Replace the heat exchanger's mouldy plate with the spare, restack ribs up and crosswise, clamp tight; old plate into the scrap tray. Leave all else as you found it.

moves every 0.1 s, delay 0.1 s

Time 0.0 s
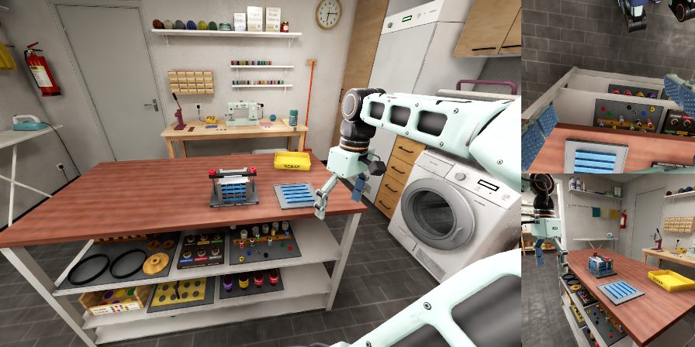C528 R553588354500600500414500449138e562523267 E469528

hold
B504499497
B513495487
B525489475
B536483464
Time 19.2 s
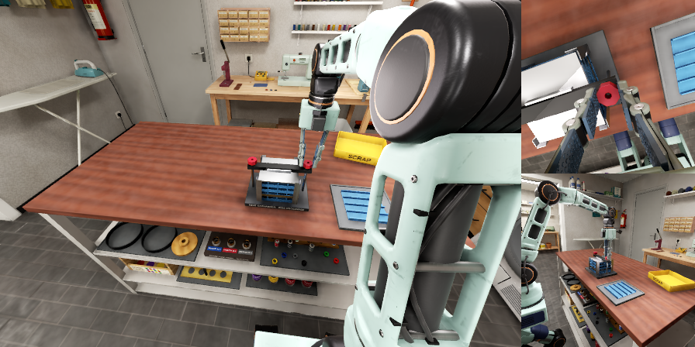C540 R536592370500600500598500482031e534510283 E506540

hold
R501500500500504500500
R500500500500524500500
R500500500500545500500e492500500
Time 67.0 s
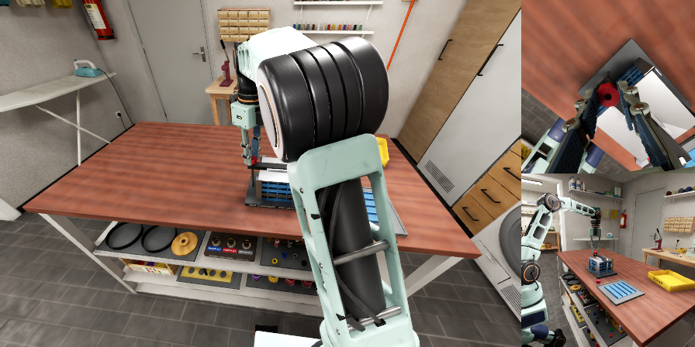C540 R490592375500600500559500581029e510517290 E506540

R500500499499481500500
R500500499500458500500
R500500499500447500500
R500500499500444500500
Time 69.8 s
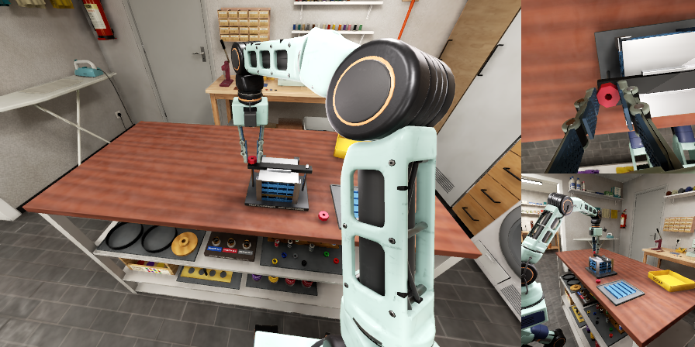C540 R490592376500600500599500513029e531518298 E506540

hold
hold
R500500500499501501510
R500500500499501501509
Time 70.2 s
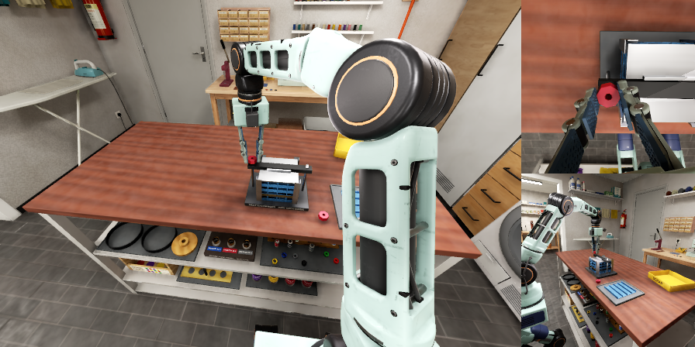C540 R490592376500600500599500516029e532518298 E506540

hold
R501500500
R501500500500502500500
R500500500500519500500
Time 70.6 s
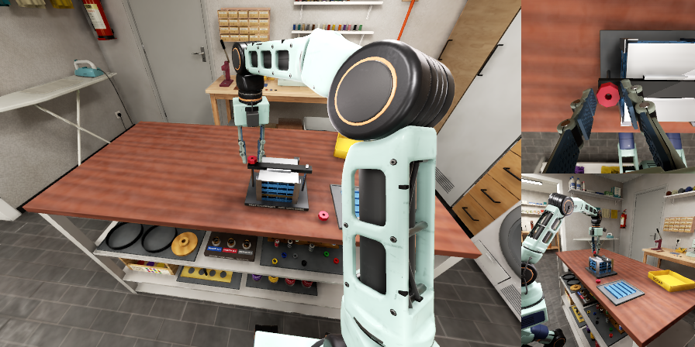C540 R490592376500600499599500515038e532519298 E506540

R500500499500541500500
R500500499500553500500
R500500500500557500500
R499500500500557500500
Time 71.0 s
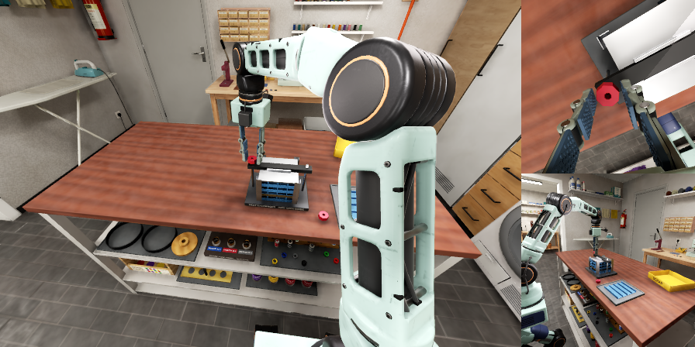C540 R491592375499600499589500455038e530518297 E506540

R499500500500557500500
R500499500500556500500
R500499500500557500500
R500500500499556500500
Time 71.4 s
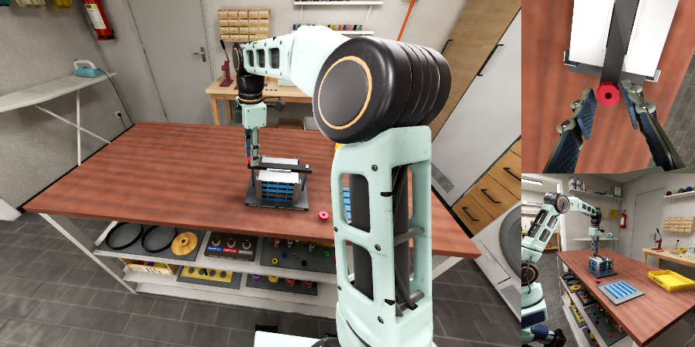C540 R490592375500600500524500403038e526517295 E506540

R500500500499556500500
R500500500500557500500
R499500500500557500500
R500500500499557500500
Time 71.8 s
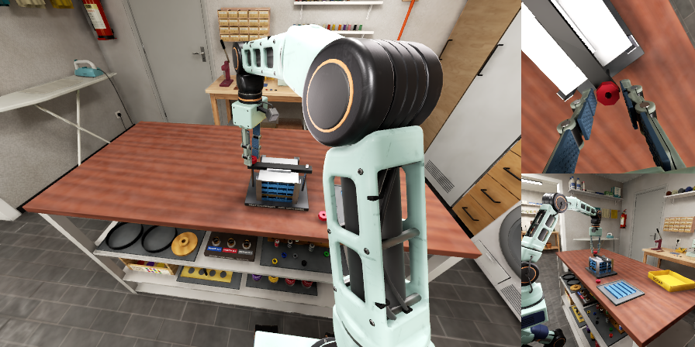C540 R490592375500600500443500418038e523517294 E506540

R500501500499556500500
R500500500500557500500
R500500500500556500500
R500500500500556500500
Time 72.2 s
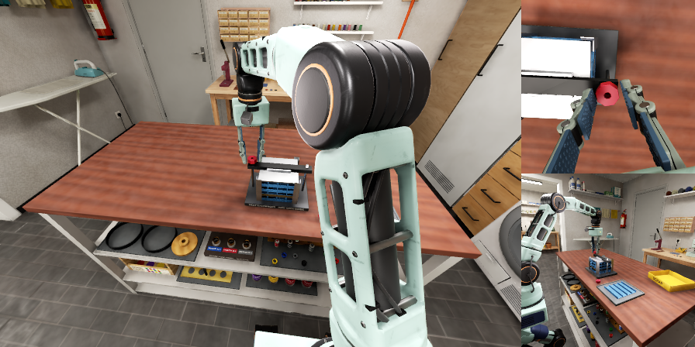C540 R490592375500600500401500490038e520517293 E506540

R500500500500557500500
R500500499500557500500
R500500499499557500500
R500500500499557500500
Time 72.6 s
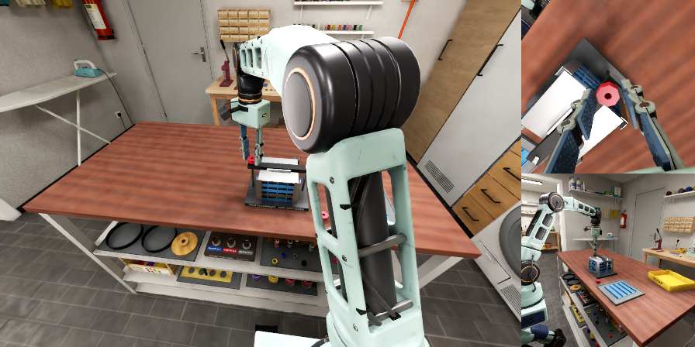C540 R490592375500600500427500568038e517516292 E506540

R499500501500555500482
R499500500500537500500
R500500500500515500500
hold
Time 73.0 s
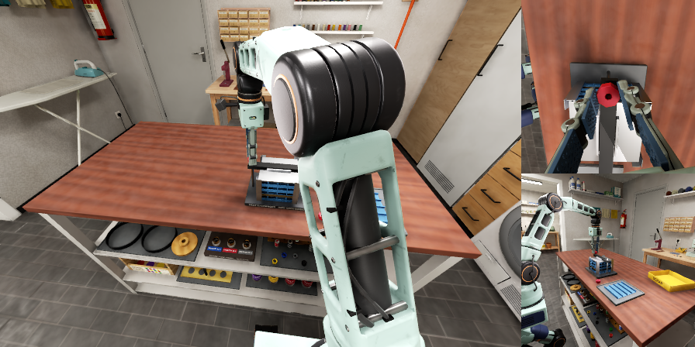C540 R490592375500600499484501599030e514517291 E506540

hold
hold
R500500500500498500500
R500500500500481500500
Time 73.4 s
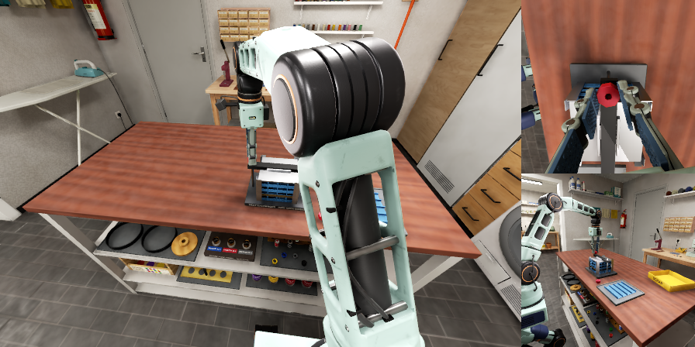C540 R490592375500600499483501599029e514517291 E506540

R501500500500459500500
R501500500500447500500
R501500501501444500500
R500500501501445500500
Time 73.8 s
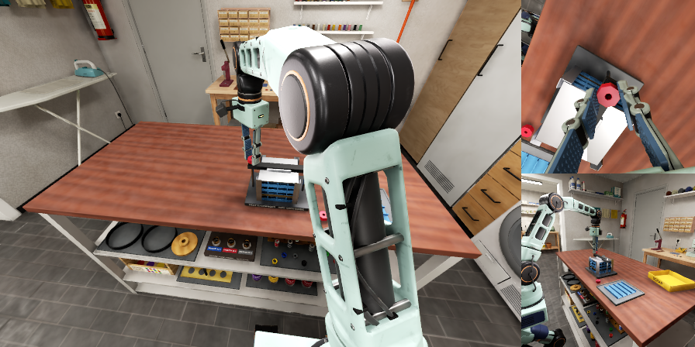C540 R490592375500600499429501571029e516517292 E506540

R500500501500445500500
R500500501500444500500
R500500502501444500500
R500500502501444501500
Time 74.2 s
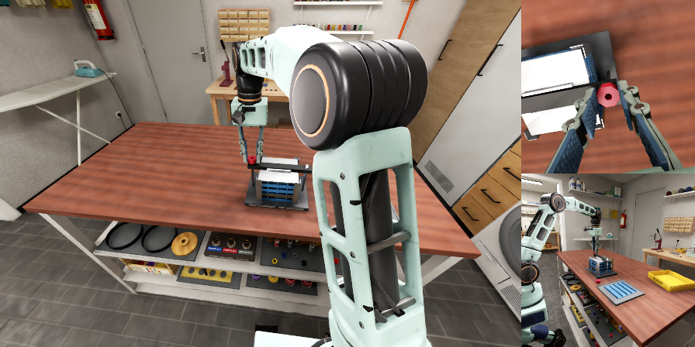C540 R490592375501600499401500484029e520517293 E506540

R499500502500444501500
R499500502500444500500
R499500502500443501500
R499500501500444501500
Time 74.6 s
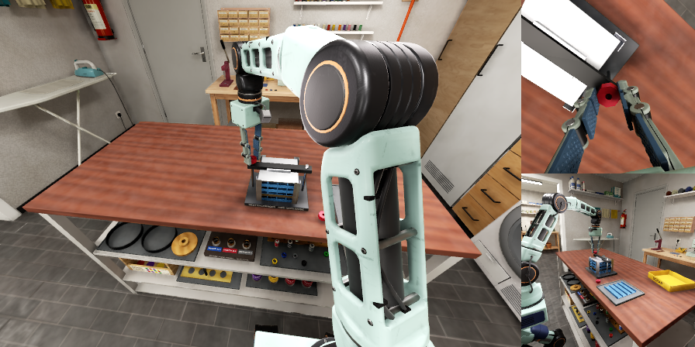C540 R491592375501600499438500422029e522517294 E506540

R498500501500444501500
R499500501500444501500e504500502
R499500501501444501500
R498500500501445500500
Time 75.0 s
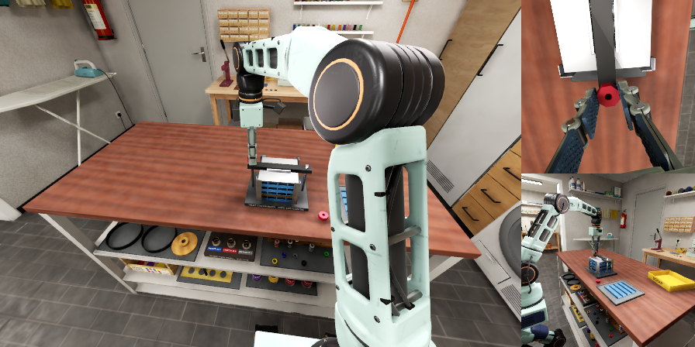C540 R491592376500600499528499404029e526517295 E506540

R498500500500445500500
R499500500500444500500
R499500500500444501500
R499500499500444501500
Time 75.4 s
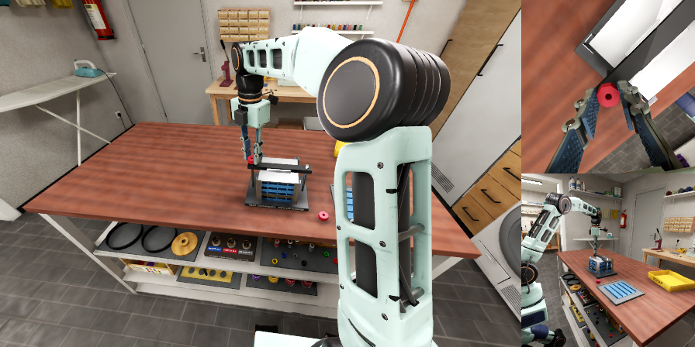C540 R490592376500600500590500457029e529518297 E506540

R500500500500445500500
R500499499500463500500
R500498500500486500500
R500498500500497500500
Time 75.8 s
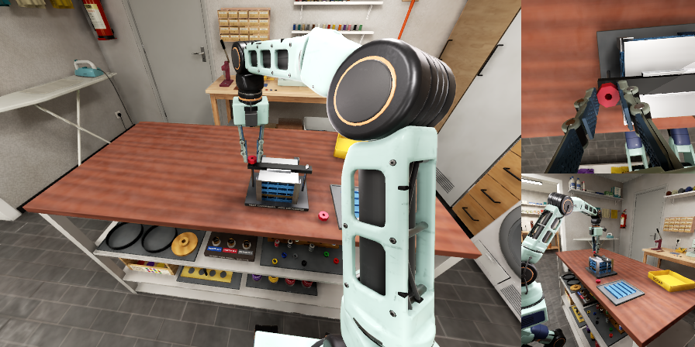C540 R490591376500600500600500510029e531518298 E506540

hold
hold
R500491498500501500500
R498484495500502500500
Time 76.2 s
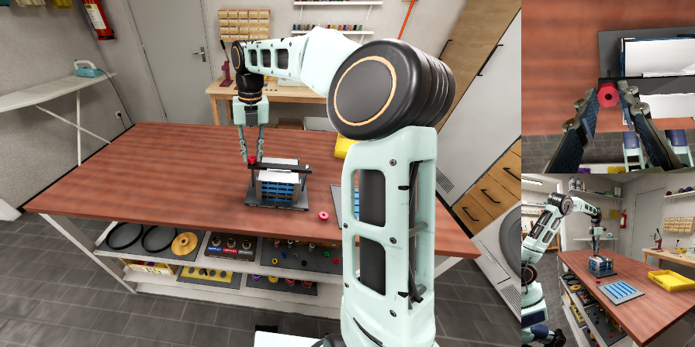C540 R490591376500600500599500510029e531518298 E506540

R493486485500505500500
R487494476500509500500
R482498466500514500500
R479499458499517500500
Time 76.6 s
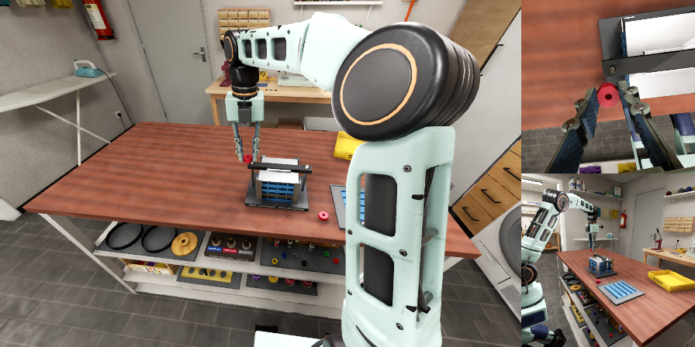C540 R485586366500600500600500496029e530513289 E506540

R479501456499517500500
R480506460499517500500
R485517471499517500500
R490529482499517500500
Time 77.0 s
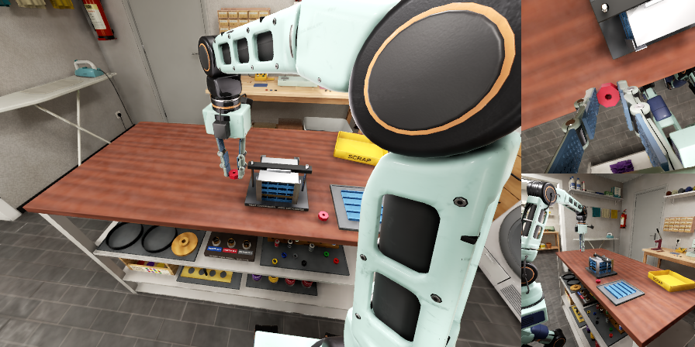C540 R478588350500600500596500473029e528509280 E506540

R496541492500517500500
R499547498500517501500
R500550500500517501500
R500548501500516500500
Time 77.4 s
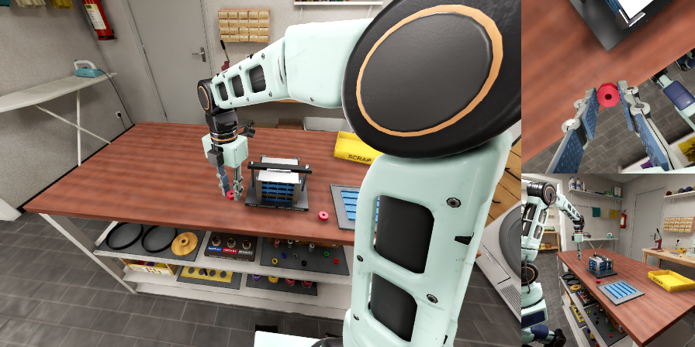C540 R476609347500600499584500446029e527510281 E506540

R500540500500512500500
R500529500501508500500
R501519500501505500500
R500511500
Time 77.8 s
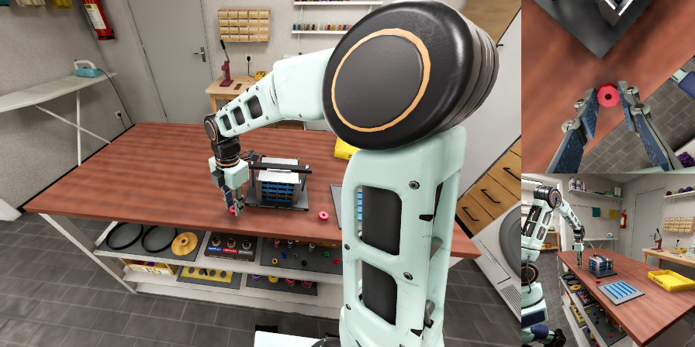C540 R476623346500600500576500436029e525512285 E506540

R500505500
hold
hold
R500500500
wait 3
R500500500500500500514
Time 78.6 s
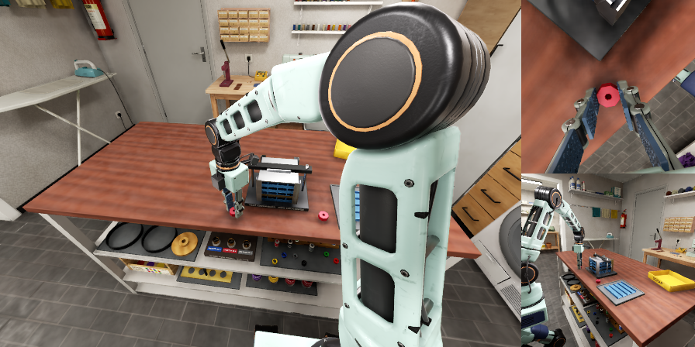C540 R476624347500600500576500435029e525512286 E506540

hold
hold
hold
R500496500
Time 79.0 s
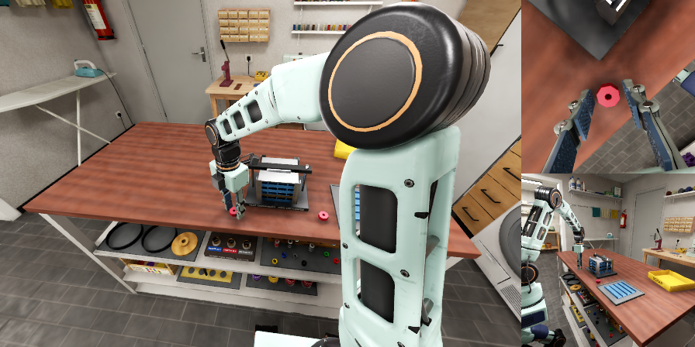C540 R476624346500600500576500435043e525512286 E506540

R500486500500501500500
R500472500500505500500
R500458500500513500500
R500450500500519500500
